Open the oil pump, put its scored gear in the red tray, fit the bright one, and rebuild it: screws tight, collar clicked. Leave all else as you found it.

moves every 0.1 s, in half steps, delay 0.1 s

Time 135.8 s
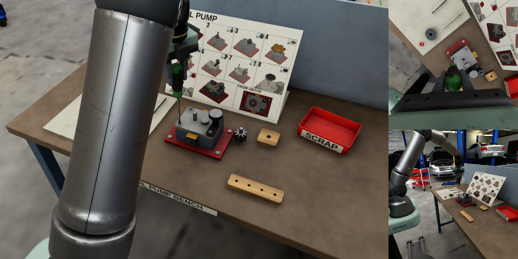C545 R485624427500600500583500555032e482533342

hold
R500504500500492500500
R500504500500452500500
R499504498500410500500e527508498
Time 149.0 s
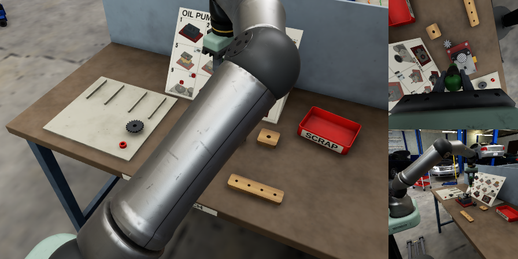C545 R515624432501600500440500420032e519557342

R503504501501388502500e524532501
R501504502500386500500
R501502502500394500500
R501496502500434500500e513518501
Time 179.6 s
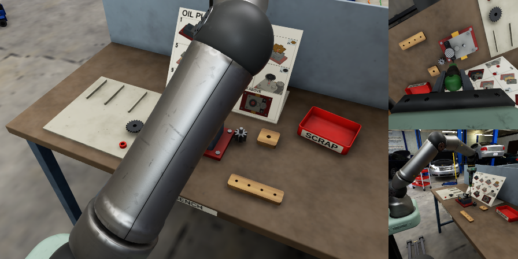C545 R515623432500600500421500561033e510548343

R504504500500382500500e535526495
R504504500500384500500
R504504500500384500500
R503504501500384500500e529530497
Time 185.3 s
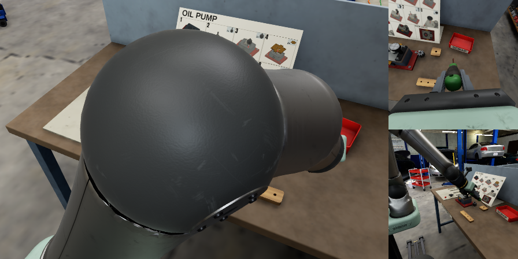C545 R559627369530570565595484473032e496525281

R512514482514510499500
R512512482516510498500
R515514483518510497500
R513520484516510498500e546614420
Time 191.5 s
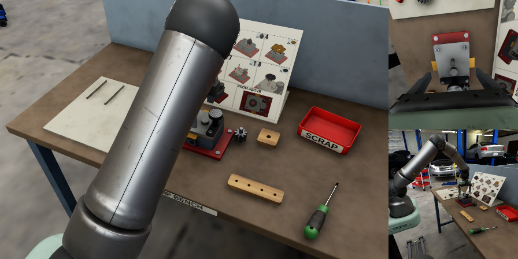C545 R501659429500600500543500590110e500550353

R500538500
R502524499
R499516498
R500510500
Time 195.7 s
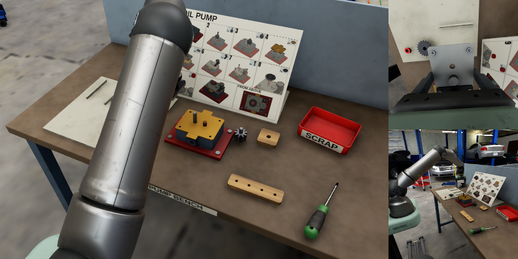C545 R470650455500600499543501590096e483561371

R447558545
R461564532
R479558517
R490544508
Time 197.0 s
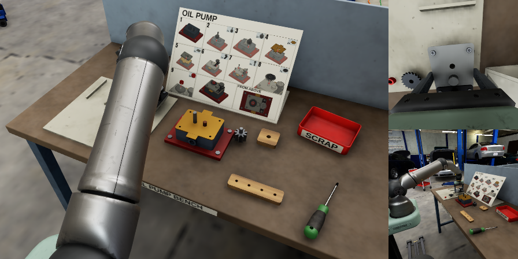C545 R456671467500600500543500590096e472581384

R499506498
R499516498
R500520500
R500516500
R500512500
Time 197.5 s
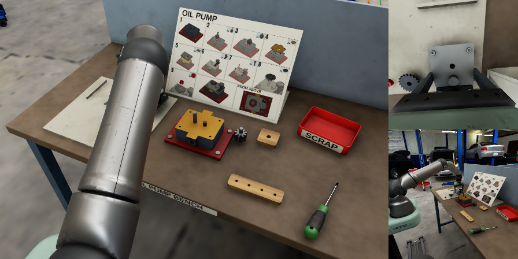C545 R456675467500600500543500590096e472583384

R500508500
hold
hold
hold
R500500500500500500514
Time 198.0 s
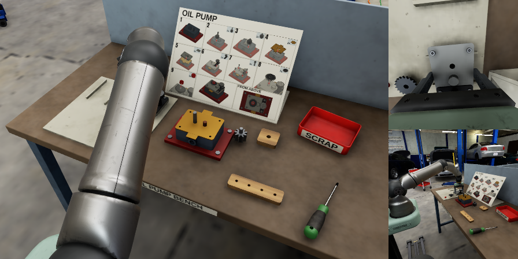C545 R456677467500600500543500590096e472584385

hold
hold
hold
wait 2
R500494500
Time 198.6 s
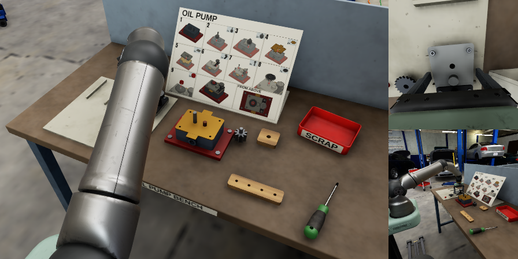C545 R456677467500600500543500590110e472584385

R500486500
R500476500
R501466497e508482493
R512442491e519462482
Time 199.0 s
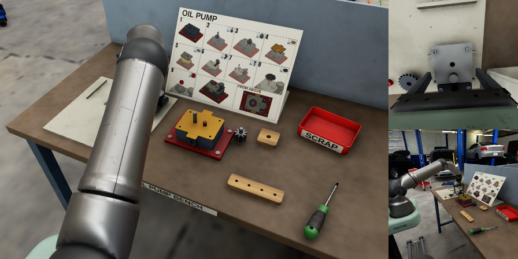C545 R456673467500600500543500590110e472582384

R525422482
R544424465
R561440452
R574458443
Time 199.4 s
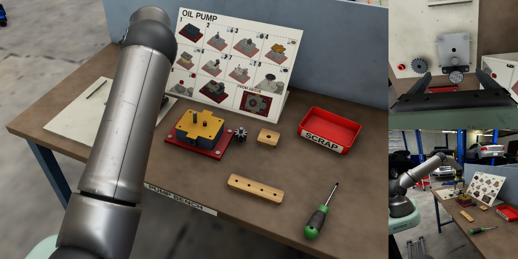C545 R463658461500600500543500590110e477571378

R576470438
R580482436e552450447
R580488436e552458447
R582494435e544464448
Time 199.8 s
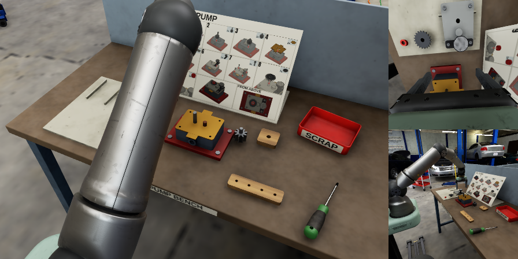C545 R480652447500600500543500590110e488557367

R582498435e540468450
R582504435e539474452
R579512439e537480457
R562530450e532494472
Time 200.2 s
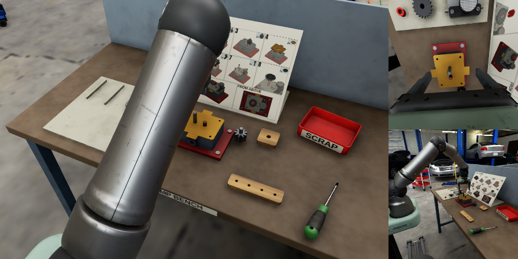C545 R498652433500600500543500590110e497550355

R544546465
R525550482
R508544493
R500532500
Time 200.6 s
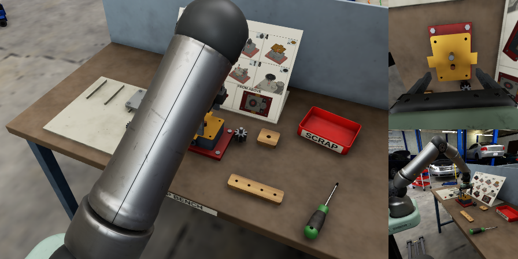C545 R506663426500600500543500590110e503551353

R499522503
R500514500
R500508500
R500504500
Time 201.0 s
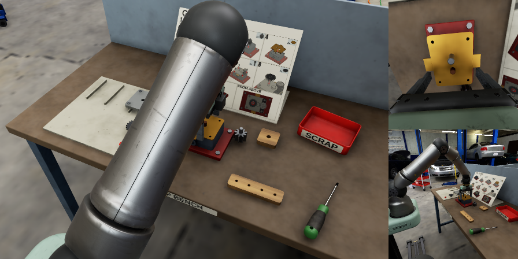C545 R506666426500600500543500590110e503553354

hold
hold
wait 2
R500500500500500500460
R500500500500500500460
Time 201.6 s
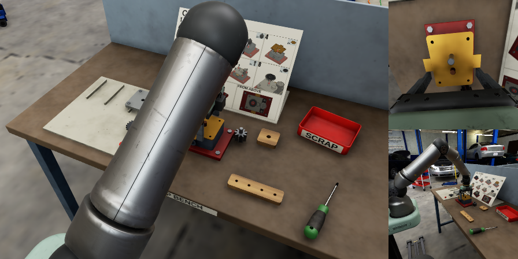C545 R506666426500600500543500590104e503553354

R500500500500500500460
R500500500500500500490
R500500500500500500490
R500500500500500500490
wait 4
R500492500
R500484500
R500474500
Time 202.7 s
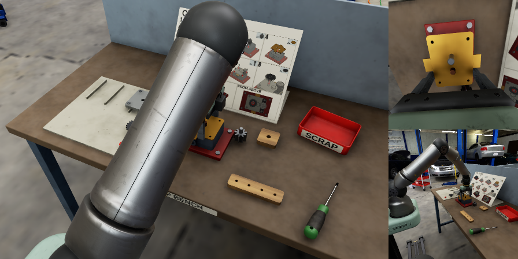C545 R506666426500600500543500590096e503553354

R500464500
R500446500e498478479
R494434500e492474475
R464438506e477474485
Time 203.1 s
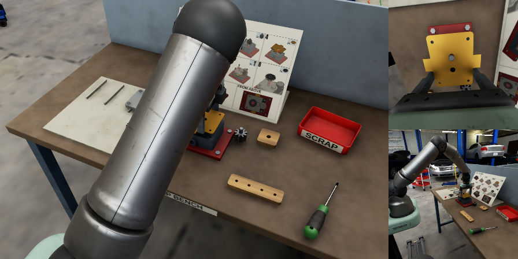C545 R506656426500600500543500590096e501548350

R428452513e463476499
R403472517e457482511
R399486516e457490517
R397494517e459496521
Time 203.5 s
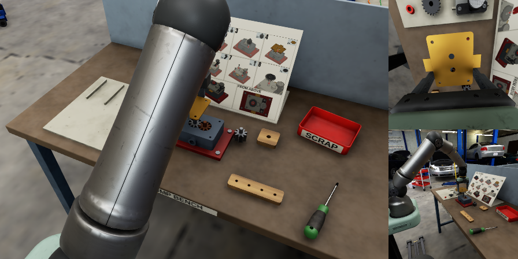C545 R493648429500600500543500590096e495544350

R396498515e458500523
R396502515e456504524
R397504517e456508526
R397506517e458512530
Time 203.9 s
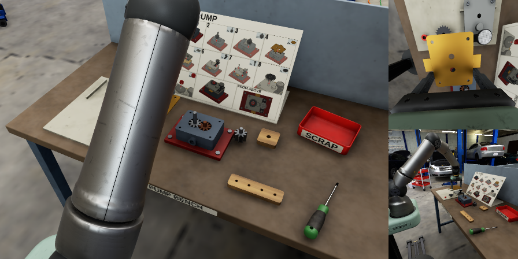C545 R470648432500600500543500590096e485544355

R399510516
R398518514
R401524515
R405534516
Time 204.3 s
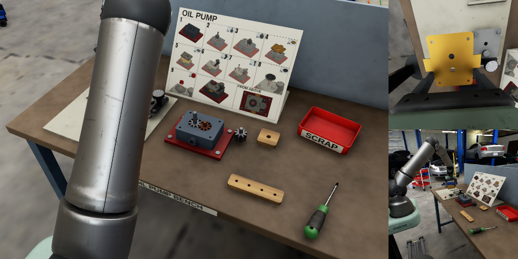C545 R447651436500600500543500590096e475547363

R411546514e455538539
R423564511e462546541
R439574509e464550540
R464572506e474544532
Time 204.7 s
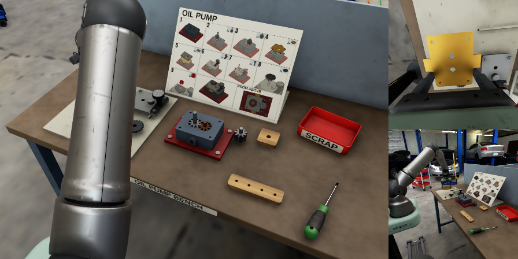C545 R426664440500600499543500590096e463559374

R484564502e485536523
R496546501e496526517
R498530501
R500518500
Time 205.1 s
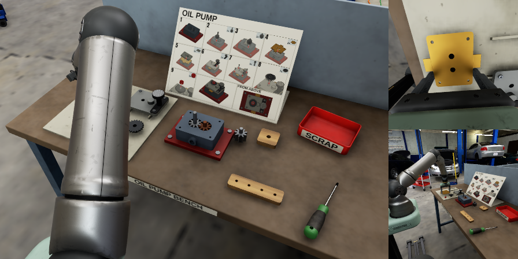C545 R423676440500600500543500590096e461565377

R500512500
R500508500
R502504499
hold
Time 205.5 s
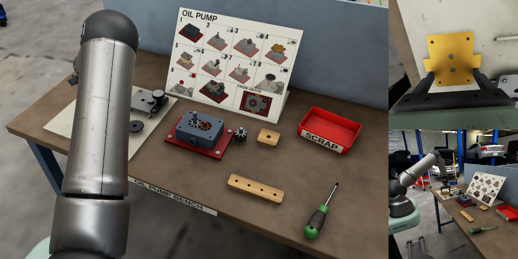C545 R423679440500600500543500590096e460566378

hold
hold
hold
R500500500500500500514
hold
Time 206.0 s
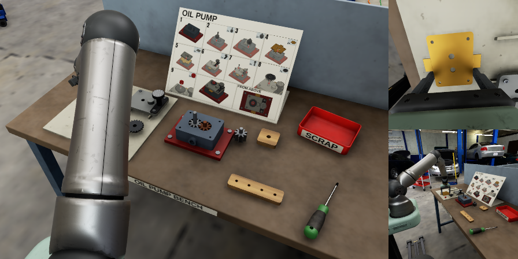C545 R423679440500600500543500590096e460566378

hold
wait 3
R500494500
R500486500
R500476500
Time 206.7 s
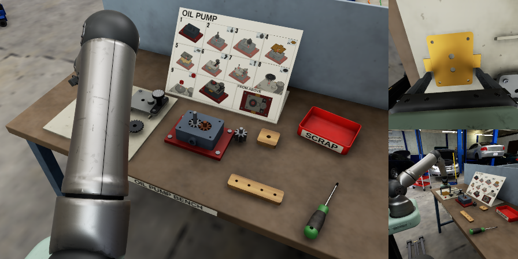C545 R423679440500600500543500590110e460566378

R502464499
R514440499
R531420496
R556420491e541450462
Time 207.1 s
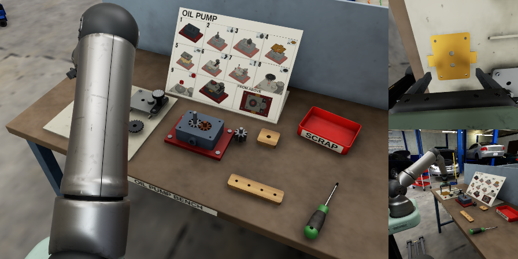C545 R424670440500600500543500590110e462561375

R580434486500500500460e553454460
R596452486500500500460e556462461
R602466486500500500460e554470464
R604476485498500501461e553476466
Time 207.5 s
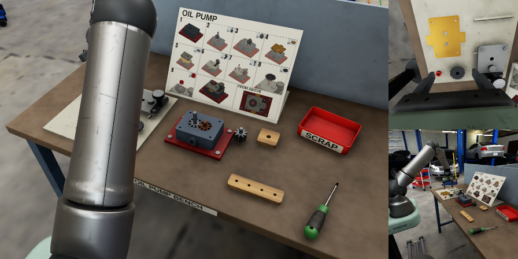C545 R440656438500600501543499590076e472551366

R607484483e552482469
R607490483e550486469
R607494483e548492470
R608496485e547494473
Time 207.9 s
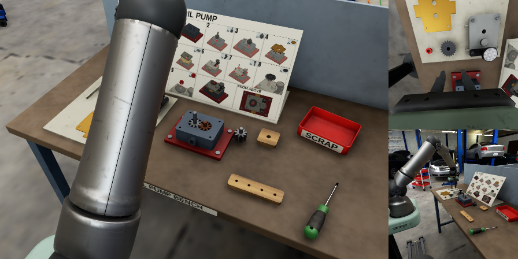C545 R467652433499600500543500590037e486546357

R607500483e546498475
R607504483e547502477
R606510484e546508480
R594526487e543516489
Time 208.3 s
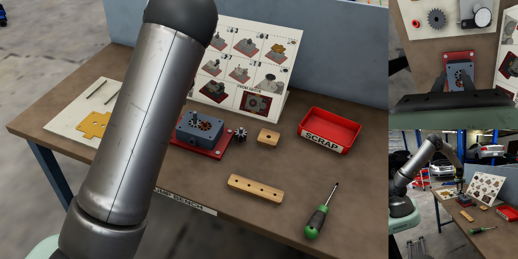C545 R488652430499600500543500590037e494546353

R575542490e537524501
R543548494e525524509
R514546499e512522515
R500538500e503516514
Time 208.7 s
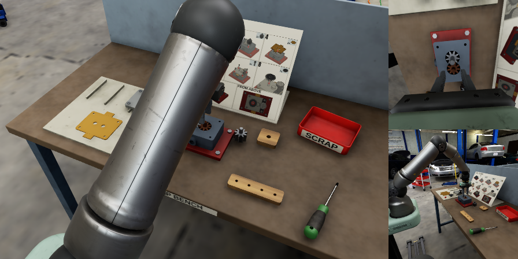C545 R504659428499600500543501590037e502550352

R498526501e501510508
R500514500e501506504
R500508500e501504502
R500504500
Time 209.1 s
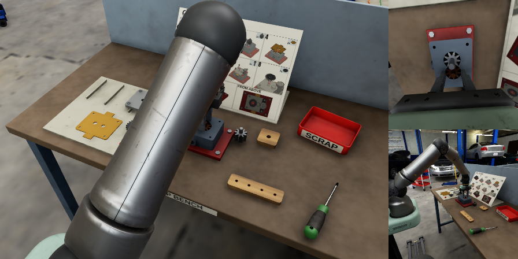C545 R504666428500600500543500590037e503553355

hold
R500500500
hold
hold
R500500500500500500462
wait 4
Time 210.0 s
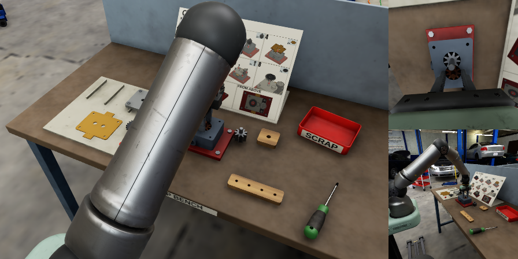C545 R504666428500600500543500590029e503554355

hold
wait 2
R500492500
R500484500
R500474500
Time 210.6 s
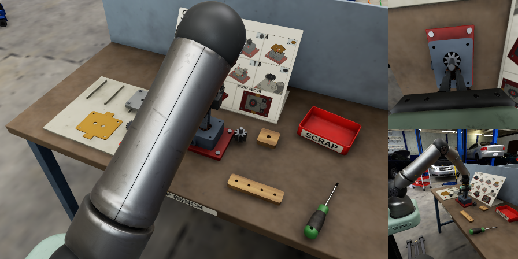C545 R504666428500600500543500590011e503553355

R500468500
R500450500
R507438502502500499500
R545448504508500493500
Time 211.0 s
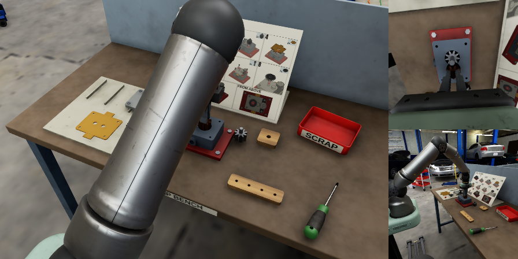C545 R504658428500600500543500590011e501550352

R587466509512500487500e516488474
R608482511516500485500e525498477
R612490512518500484500e525502482
R614494511517500483500e525506486
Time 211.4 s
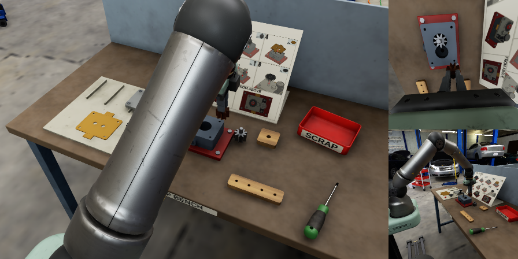C545 R520650429508599508542489590011e503547347

R614496511517500483500e525510488
R614498511519500484500e526512490
R612500512519500484500e529516491
R614500511519500482500e530520495
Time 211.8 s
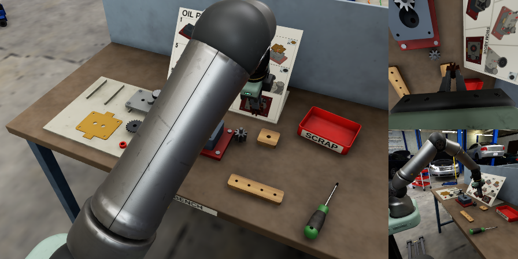C545 R545649431520596521540473587011e509549344

R612502512517500483500e531524496
R612504512517500483500e533530498
R612508512519500482500
R608512511519500484500
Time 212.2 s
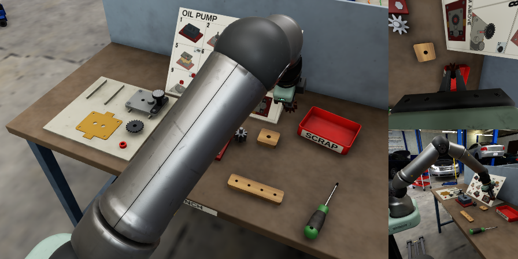C545 R569650434532589533535457583011e517554343

R599516511516500485500
R574520507513500489500
R549522504510500492500
R525522503
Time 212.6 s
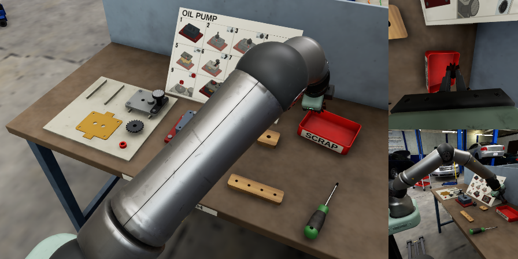C545 R590654436540581543530444577011e524563343

R510520503501500497500
R503514501
R500508500
R500504500
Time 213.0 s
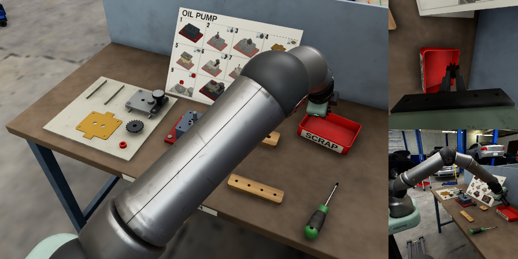C545 R594658436542579544529442576011e525567345

hold
hold
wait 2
R499506503502500499500
R497516503
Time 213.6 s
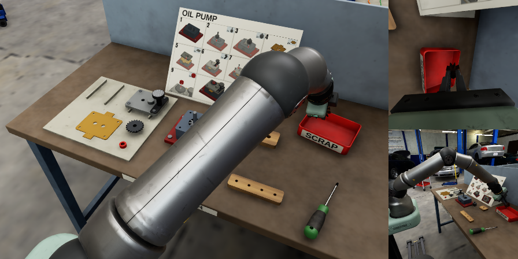C545 R594659436542579544529442576011e525567345

R497532503
R496540501
R498536501
R500530500
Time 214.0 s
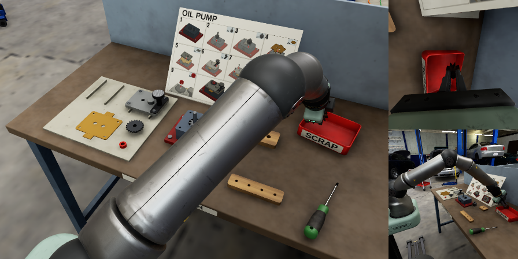C545 R593665437542579545529441576011e525570348

R500522500
R500514500
R500506500
hold
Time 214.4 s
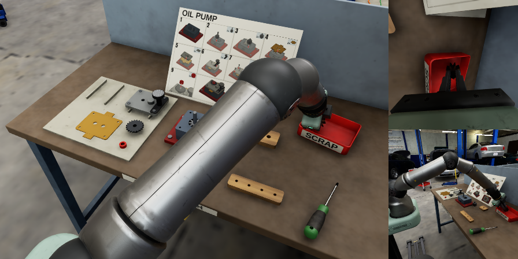C545 R593670437542579545529441576011e525573350

hold
hold
R499500498
R499502498
R500506500
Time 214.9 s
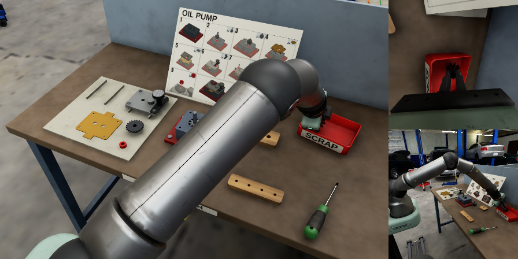C545 R594671437542579545529442576011e525573350

R500510500
R500508500
R500498500
hold
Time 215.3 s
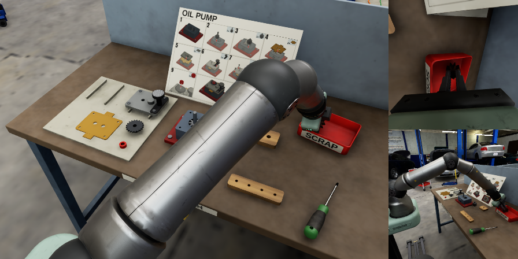C545 R594672437543578545529441576011e525574350

hold
hold
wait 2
R500500500500500500531
hold
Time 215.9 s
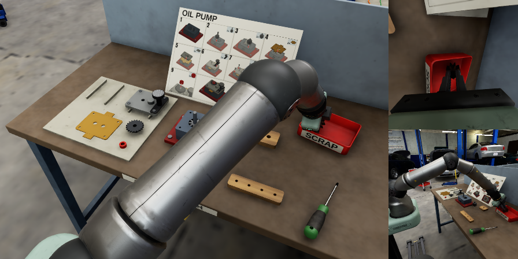C545 R594672437542579545529442576011e525574350

hold
hold
hold
hold
R500492500
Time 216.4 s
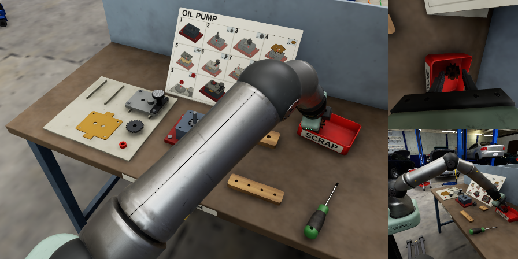C545 R594672437542579545529442576042e525574350

R500484500
R500470500
R495458498499500503500
R469442493494502507500
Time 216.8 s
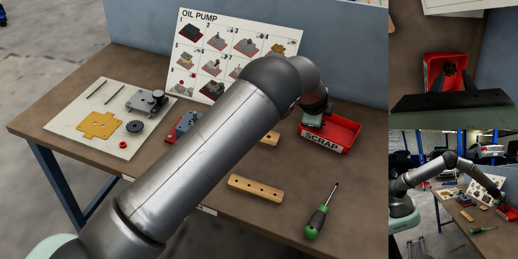C545 R593667437542579545529442576042e525572349

R442436489488506513500
R414448484482508520500
R395470479477508524496
R386486478476508527500e474466495
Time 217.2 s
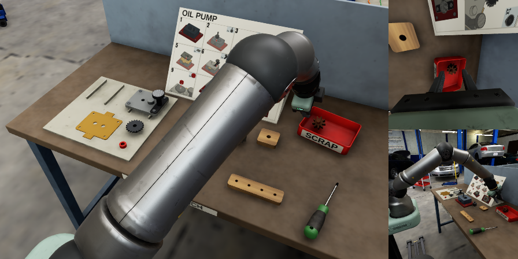C545 R579655434535587535538453580042e520561345

R382494478474508527500
R385502475474508527500
R382504478477508528500
R386510478476508527500
